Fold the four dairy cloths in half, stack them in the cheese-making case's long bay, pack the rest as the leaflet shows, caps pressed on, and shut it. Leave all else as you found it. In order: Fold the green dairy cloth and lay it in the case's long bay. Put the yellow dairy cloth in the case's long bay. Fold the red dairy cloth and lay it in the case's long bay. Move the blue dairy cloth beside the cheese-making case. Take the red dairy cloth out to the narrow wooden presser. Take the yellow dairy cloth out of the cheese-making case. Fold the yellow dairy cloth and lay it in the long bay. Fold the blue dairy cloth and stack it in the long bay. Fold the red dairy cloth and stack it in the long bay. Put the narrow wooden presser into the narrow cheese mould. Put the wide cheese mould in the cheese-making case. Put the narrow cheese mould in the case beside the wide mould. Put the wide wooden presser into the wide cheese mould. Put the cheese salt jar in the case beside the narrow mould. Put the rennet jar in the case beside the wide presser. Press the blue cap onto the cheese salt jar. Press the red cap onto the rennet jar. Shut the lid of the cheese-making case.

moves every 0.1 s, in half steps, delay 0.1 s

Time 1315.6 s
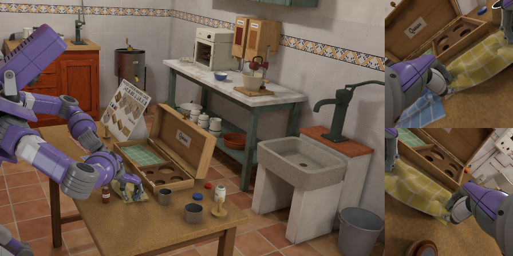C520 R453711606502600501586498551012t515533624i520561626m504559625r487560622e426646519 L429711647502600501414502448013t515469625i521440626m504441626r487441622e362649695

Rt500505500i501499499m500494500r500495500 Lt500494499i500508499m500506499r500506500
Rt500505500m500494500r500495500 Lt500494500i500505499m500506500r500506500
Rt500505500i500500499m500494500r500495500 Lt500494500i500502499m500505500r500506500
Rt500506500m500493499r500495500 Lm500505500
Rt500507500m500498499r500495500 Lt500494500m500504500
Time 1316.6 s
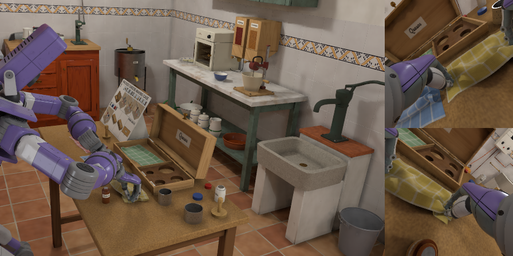C520 R453711606502600501586498551000t515545624i521559626m504548625r487547622e426646519 L429711647502600501414502448000t515453624i521447626m504453625r487452622e362649695

hold
Ri497479491
Rt504515491i496488494m501497498
hold
hold
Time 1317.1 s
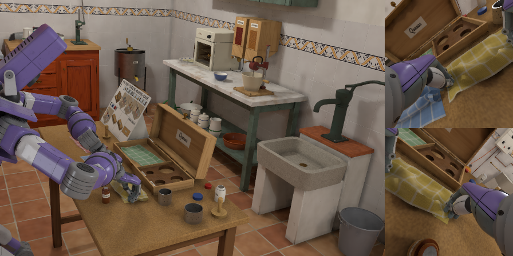C520 R452711606501600501586499552000t513563617i522549623m504540622r487547622e426646519 L428711647502600501414502448000t516452624i522447626m507454625r487453622e362649695

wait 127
L500506500i497521490
R500500500t504505497i498495497m500502500r500504501 L500504500t502477489i497516493m498506496r500496500
R501496502t503483505i499507501m499515504r499514502 L499502498t500500498i499500498m497492500r500490501
R501494502t502468507i500516502m499529504r500522501 L499498498t500518501i500485499m499480501r499480500
R499492502t501462508i501521503r500521499 L498496501t500526501i501487499m500476501r500480500
R497492503r501514499 L499494498i501484499m499480501r501487499
R495492504t500465510i501520505m499523509r501507499 L499494496t499515500i500491500m499489500r501491499
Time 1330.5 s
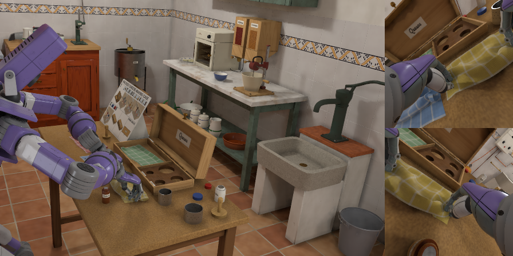C520 R452710606501600501586499552000t515560614i522551621m505544616r487567623e426646519 L428710647502600500414502448013t516464624i521436626m505438626r487436622e362649695

R495494504m499522509 L499494496
R495494504m499522509 L499494496r500496500
R495494504502500499500t500466511 L499496496502500499500
R495496504501500498500 L498496494
R493496504m499521509 L498498494
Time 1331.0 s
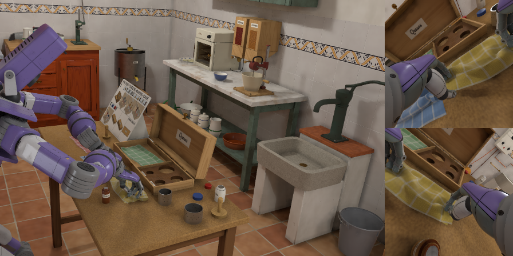C520 R451708607501600501586498552000t515559614i522551621m505545614r488574622e427646519 L428709646502600501414502448037t515479624i521427625m504427626r488427621e363648694

R493496504m499522510 L499498496
R495498504502500499500 L499498496
Rm499521510 L499498496501502498500
R498500501
L498500499500500500500
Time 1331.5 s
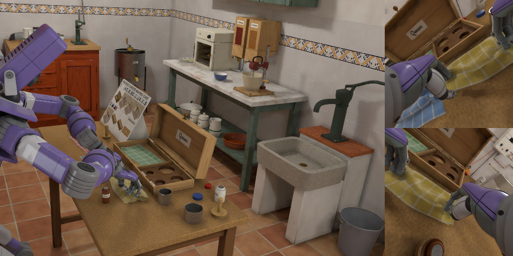C520 R450708608503600502586497552000t515559614i522551621m505546614r488574622e427646519 L428708645502600502414503449037t515479624i521427625m504427626r488426622e364648694

hold
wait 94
R500498500i500517505m499523511r500497500
R500492500t500469511i500515505m499514508r500494500
R500484500t500466511i500520505m499525511r499500500
R500482500t499459510i500524505m499530509r500508500
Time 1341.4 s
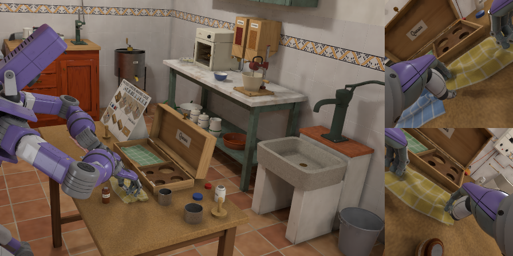C520 R449707608502600502586497551000t515559614i522551620m505545614r488571622e427646519 L427708645502600502414503449037t515479624i521427625m504427626r488426622e363648694

R500482500t499458511i500530505m498535510r500512500e502488501
R500486500t499457511i500532505m498535511r500512500e503488503
R500488500t498458510i501532506m498531512r500509500
Rt499461505i499521502m500521507 L500502500
Rm501509501
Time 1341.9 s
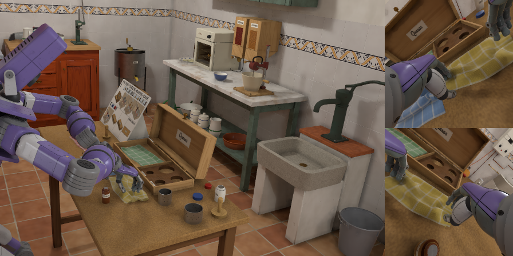C520 R449703608502600502586497551038t514524624i522579626m503576624r487584622e427643519 L427708645502600502414503449037t515479624i521427625m504427626r488426622e363648694

Rt502491500i499502499
Rt501497501i499500499
hold
hold
hold
hold
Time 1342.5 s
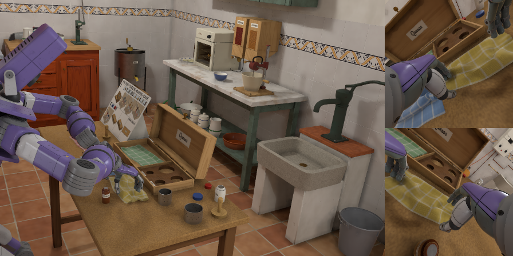C520 R449703608503600502586497551062t515508625i521585625m504585625r487586622e427643519 L427708645502600502414503449037t515479624i521427625m504427626r488426622e363648694

hold
R503498503499500498500t500505500i500494500m500494500r500495500 L502494501t500499500i500502500m500502500r500505500
R507498504t500511500i500488500m500489500r500489500 L506488500t500491499i500505499m500503499r500506500
R512496507501500498500t500511500i500488500m500488500r500488500 L509480503501500498500t500497500i500502500m500503500r500502500e506484500
R515496508501502498500t500510500i500488500m500488500r500488500 L512478505t500495499i500503499m500502499r500504500e506482500
R520496511501502496500t500508500i500495500m500495500r500494500 L517480508503500495500t501485496i500509498m500506499r500504500e504486501
R522498512503500495500t500503500i500496500m500496500r500495500 L523486508503500495500t500499500i500501500m500501500r500501500
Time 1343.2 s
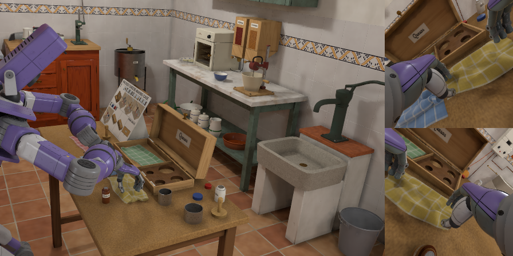C520 R452702609504600502586495551038t515519625i521572625m504572625r487574622e428644520 L429705645504600502414504449029t515474624i521430625m504430625r488431622e364646694

R524500512503500495500t500504500 L528492510503500495500t501491498i500504499m500503499r500498500
R524500512503500495500t500505498i500495499m500497499 L529496514503500495500t499509503i500496502m500499501
R525500513505500494500t500502500i500499500m500499500 L530498516503500495500t500507502i500498501
R525500513505500494500 L529498514503500495500
R524502512503500495500 L527498513505498494500t500503500
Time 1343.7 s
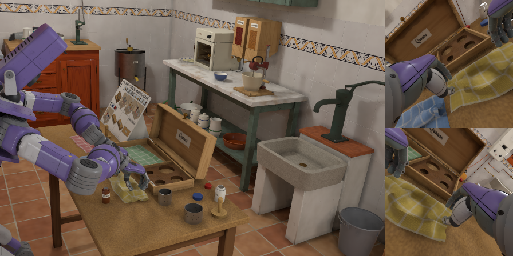C520 R458702613509600505586490551025t515527624i521566625m504568625r488569622e429645523 L436702649508600505414509449024t515472624i521433625m504432625r488431622e366645693

R519502509503500495500 L522498510503500495500
R512500507 L517500508501500496500
R508500506501500498500 L512500505501500498500
R505500503 L505500503
Le502492499
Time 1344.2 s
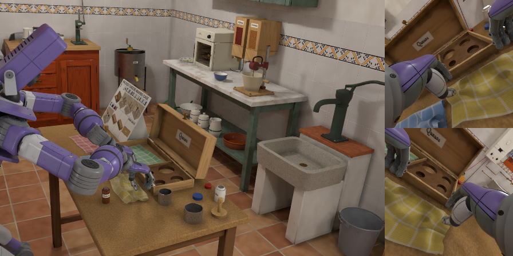C520 R463702615512599507585486550028t515525625i521568625m504568625r488569622e429646524 L442702651511599507415513449028t515474624i521432625m504432625r488431622e367645692

hold
hold
hold
R501502502t500503499i500499500m500499500r500497500 L502502499t500498500i500502500m500502500r500505500
R501502504499498502500t501511497i500495499m500497499 L504502499498502501500t500492498i500505499m500503499
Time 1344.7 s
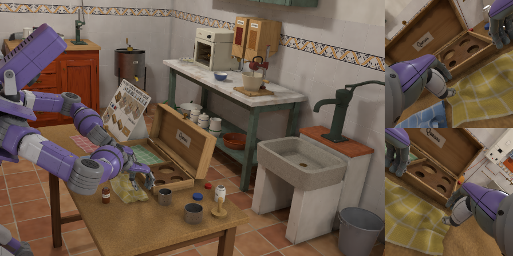C520 R463702615512599507585486550028t515525625i521568625m504568625r488569622e429645524 L442702651511599507415514449027t515475624i521432625m504432625r488431622e367644692

R502504506497496503500t500503500i500499500m500499500 L506504500497502503500t500498500i500502500m500502500r500502500
R500506508497496503500t501510498i500495499m500497499 L507506502497502505500t500495499i500503499m500502499r500501500
R500508508497496505500t500496501i500500501m500499500 L508508500497504505500t501486496i500508498m500505499
R502506508497496505500t500504499i500497500m500498500 L508508500497504505500t500501500i500499500m499500500
R503506510497496505500t499494502i500502501m500500501 L508508500497504505500t501493498i500504499m500502499
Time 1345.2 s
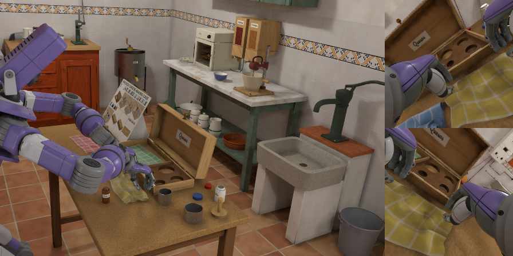C520 R463703617509600505584490553017t516533623i521564625m504565625r488566622e430646526 L444704651508600505413510451010t516463622i521440624m504437624r488435622e367644692

R503506510497496505500t499496501 L508506500497504505500t499508503i500496502m500499501
R500506508497496505500i500502500 L508506500497504505500t500497500i500502500m500502500
R502508508497498505500 L508508500497504505500t501490497i500506498m500504499
R502510508497498505500 L506510500497504505500t500504501i500499500m500500501
R502512506497498503500 L504512501m500498501
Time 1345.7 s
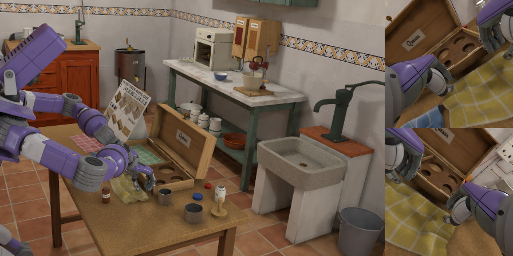C520 R464705619504600502583495556022t515528624i521565625m504565626r488566622e431646529 L446706651504600502411504454005t516460622i521442624m504439624r488436622e368644691

R501516502497498503500 L504514501499500502500
R501520502m500503500 L502520501499500502500m500496501
R502520499499500502500m500504501e502502506 L501522502497500505500t500501500m500494501
R499520498497500505500m500506501e503498503 L499520502m500493502
R499516498m500507502 L499518504m500491503
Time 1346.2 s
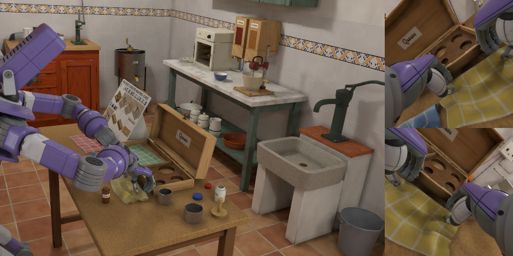C520 R463708619503600501582497557020t515528624i521565625m504561624r488566622e431646531 L445708650502600501411502454016t515470624i521437625m504442623r488436622e368646690

R502514499m500508502 L501516504m500490503
Rm500508502 L502514506497500505500
Rm500508502 Lm499490502
Rm500508502 Lm499490502
Rm500507502
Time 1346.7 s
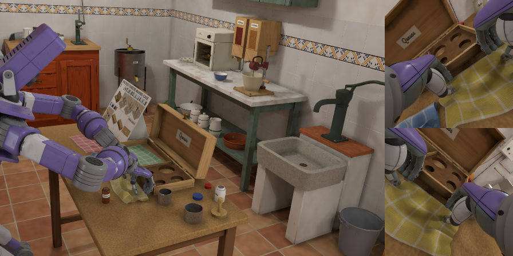C520 R462709619502600500582498557022t515528624i521565625m504566625r488566622e431646531 L445709650501600501411502455018t515470624i521437625m504437625r488436622e368647690

Rm500503501
Rm500501500
Rm500499499
hold
R501502502500500500500m500498499 L502506506500500500500m500495501
R500500500501500498500 L502506506501500498500m500496501
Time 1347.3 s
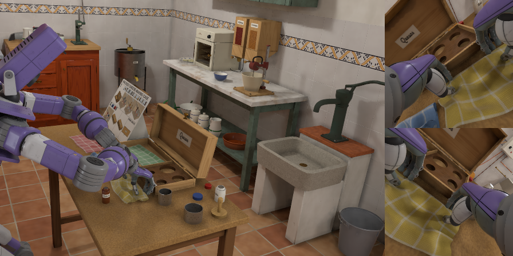C520 R462710619501600500582499557023t515528624i521565625m504568626r488566622e432646531 L445710650501600501411501455019t515470624i521437625m504434626r488436622e368647690

R500500500503500495500m500498500 L501504504501498498500
R500498500505500494500 L501502502501498498500m500497501
R500498500505500494500 L501500502503500497500e501494502
R499498498503500495500 L499498502503500495500
R499498498503500495500 L498496501503500495500m500499500
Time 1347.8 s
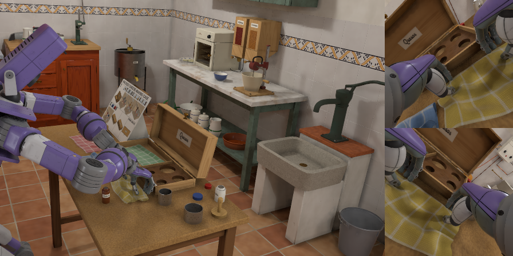C520 R462710619505600503582494557022t515528624i521565625m504566625r488566622e431647530 L445710650505600503411506455020t515470624i521437625m504433626r488436622e368647690

R499498498503500495500 L498498499503500495500m500501500
R498498499503500495500 L499498498503500495500m500503499
R498498499505500494500 L499498498503500495500m500504499
R500498500505500494500 L498498499505500494500
R500498500503500495500 L498500499505500494500
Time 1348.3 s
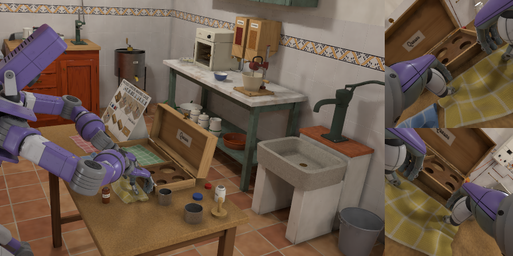C520 R462709619510599506582488557022t515528624i521565625m504566625r488566622e430648528 L445709650510599506412512455019t515470624i521437625m504435626r488436622e367647691

R498500501503500495500 L499500498503500495500
R498502499503500495500 L500500500503500495500
R499502498505502494500 L500502500503498495500
R500502500505502494500 L498502501505498494500
R500502500503500495500 L499502498504500493500
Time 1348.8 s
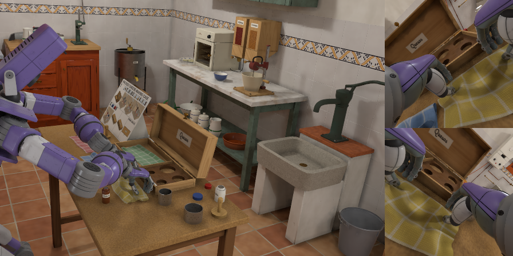C520 R462709619515598509581482556022t515528624i521565625m504566625r488566622e429649527 L445709650515598509413517455018t515470624i521437625m504436625r488436622e367648690

R500500500503500495500 L499500498502500493500
R499502498503500495500 L500502500503500495500
R499502498503500495500 L498502501505498494500
R500502500503502495500 L500502500505498494500
R500500500503502495500 L499502498503500495500
